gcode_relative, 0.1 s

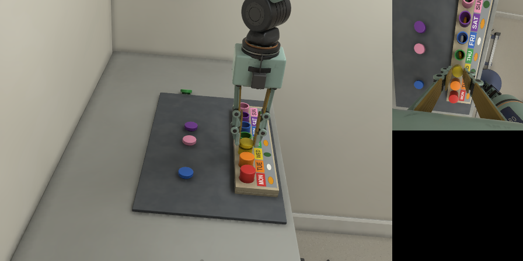R 584 -53 87, 0 0 -100, -83 -55 0, 37. Base. Camera 103 904 766, 47 -70 -54, -80 -59 7

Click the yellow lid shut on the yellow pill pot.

G91 G1 X0.0 Y0.0 Z-2.1 A0.0 B0.0 C0.0 S25.9
